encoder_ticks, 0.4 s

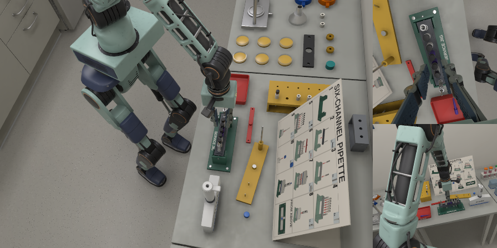R joints 22 34 18 113 -17 36 75, 476 -55 133, 0 0 -100, -93 -37 0, 26. Torso joints 381. Base. Camera 808 -535 1079, -38 37 -85, 83 55 -13
2297,2430,2254,3333,1856,2457,2904,26,381,0,0,2048

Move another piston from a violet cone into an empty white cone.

2289,2447,2245,3335,1848,2438,2910,26,381,0,0,2048
